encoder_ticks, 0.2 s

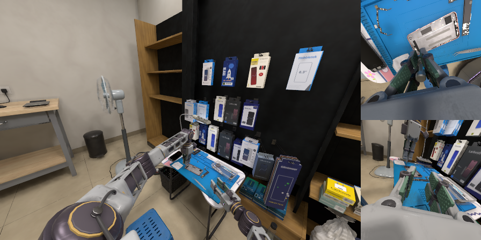R joints 38 -10 -56 49 134 -20 70, 627 330 80, 38 92 -4, 93 -38 0, 34. L joints 54 49 -37 51 57 -92 -8, 649 602 77, 0 0 -100, 3 -100 0, 9. Torso joints 43. Camera 90 71 690, 64 69 -34, 73 -68 0
2485,1929,1410,2610,3573,1815,2845,34,2662,2601,1622,2627,2701,999,1959,9,43

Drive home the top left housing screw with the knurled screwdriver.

2484,1929,1410,2610,3573,1815,2844,34,2668,2611,1597,2635,2720,1009,1729,1,44
